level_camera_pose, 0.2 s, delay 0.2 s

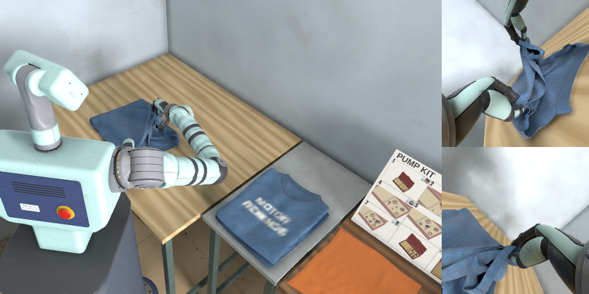R -217 1051 1285, -32 84 44, -51 -54 67, 0, tips 14 36 102, 18 48 105, 3 47 104. L -305 1131 1132, -11 89 44, 21 46 -87, 0, tips 14 -34 103, 18 -46 105, 4 -46 104. Base. Camera 1174, 3 69 72, 100 -5 0
R446763571468584544449446567000t500500500i500500500m500500500 L424783533489589544521546413000t500500500i500500500m500500500 B500500500

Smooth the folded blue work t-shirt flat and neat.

R443765567467585542448447566000t501513495i499488495m500496498 Lt501485493i499512495m500504498
